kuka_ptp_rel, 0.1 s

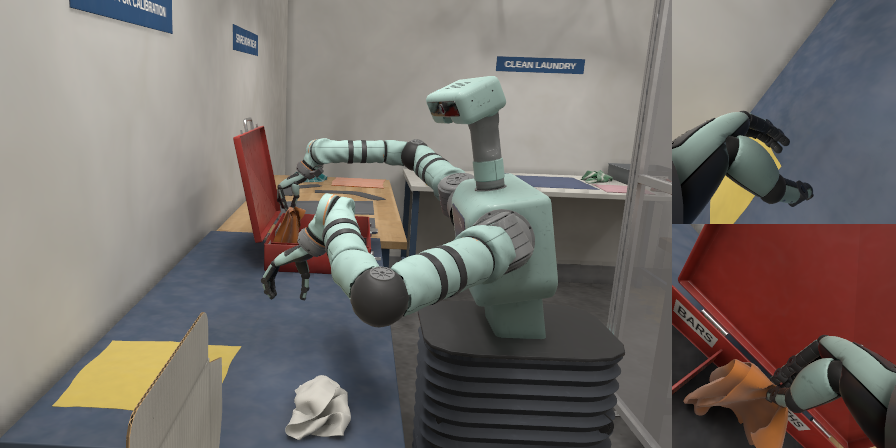R joints 86 97 -74 85 115 -61 26, 575 -485 145, -1 0 -100, 100 2 -1, 0, tips 13 30 105, 19 41 105, 3 43 105. L joints 70 61 -45 127 91 -110 102, 492 149 97, -1 0 -100, -99 12 1, 50, tips 13 -8 105, 18 -70 105, 3 -71 105. Torso joints 189. Base. Camera 346 1336 528, 4 -97 -23, -100 -5 4

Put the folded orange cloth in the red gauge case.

R: PTP_REL {A1 -1.22, A2 0.58, A3 -0.29, A4 1.29, A5 -0.90, A6 1.88, A7 0.00}
L: GRIP(49.5)
